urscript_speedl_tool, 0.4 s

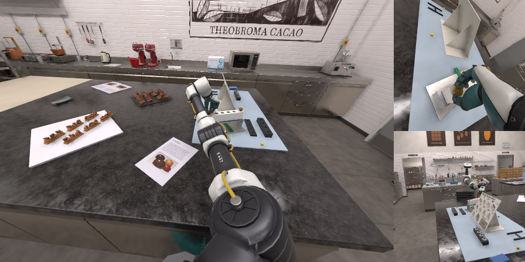R 94 398 770, 0 100 0, 66 0 75, 21, tips 15 30 124, 24 65 126, 6 66 126, -10 42 56, -22 42 51. Base. Head -58 34. Camera 563, 2 58 81, 100 -3 0

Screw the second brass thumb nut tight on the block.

speedl(in_tool([-0.002, 0.002, 0.000, 0.00, 0.01, -1.25]), a=5)
rq_move(180)
set_thumb([-0.001, -0.016, 0.002])
set_index([0.002, 0.015, 0.002])
set_middle([0.000, 0.015, 0.003])
set_ring([0.000, 0.000, 0.000])
set_little([0.000, 0.000, 0.000])
set_base([0.000, 0.000, 0.000])
set_head([0.00, 0.00])
